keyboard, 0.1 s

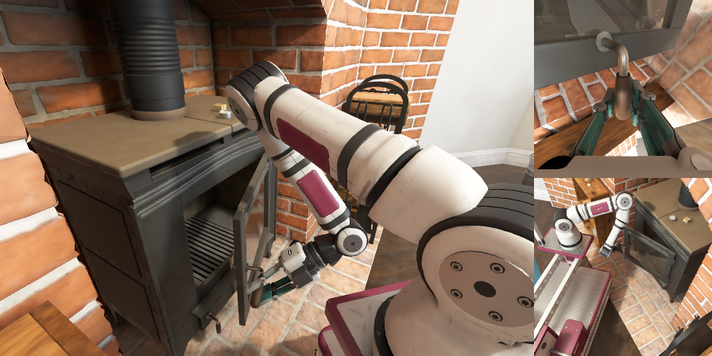R -20 512 414, -82 56 -15, 57 81 -9, 22. Camera 930, 0 46 89, 100 -1 0

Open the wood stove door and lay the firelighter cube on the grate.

> d23 w1 i1 q1 x6
